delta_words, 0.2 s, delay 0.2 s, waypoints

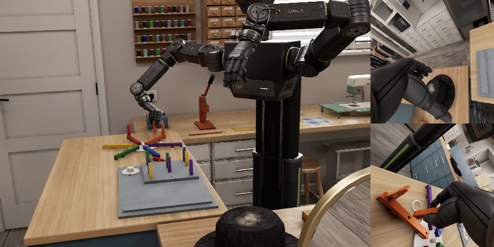R -167 470 1857, -3 96 -26, 84 -12 -52, 2, tips 13 28 104, 14 48 105, 5 37 53, -9 35 47, -18 35 43. L 143 162 1121, 0 100 0, 63 0 77, 81, tips 13 10 103, 18 -89 104, 3 -90 105, -11 -90 102, -24 -88 86. Base. Camera 557, -1 24 97, 100 4 0

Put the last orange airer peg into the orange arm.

R right 1 down 1 near 2 cw 2 tipleft 1 close 2t501512496i502489496m500500500r501499501l500500500 L right 1 tipaway 0 B500500500
